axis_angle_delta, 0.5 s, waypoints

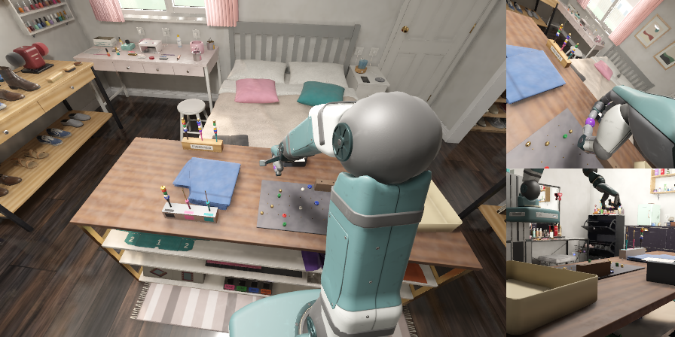R 554 12 1088, 1 -1 -100, 100 -4 1, 5, tips 17 30 106, 19 57 108, 7 44 67. Base. Head -8 47. Camera 1 182 1679, 69 -10 -72, -14 -99 1

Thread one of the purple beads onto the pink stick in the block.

position: 0.5 -1.1 -0.4; rotation: 0.65 0.32 0.69 0.8; gripper: 0.3; thumb: 0.0 0.1 -0.1; index: 0.1 -0.3 -0.2; middle: 0.0 0.0 0.0
base: 2.0 -0.1 -6.0
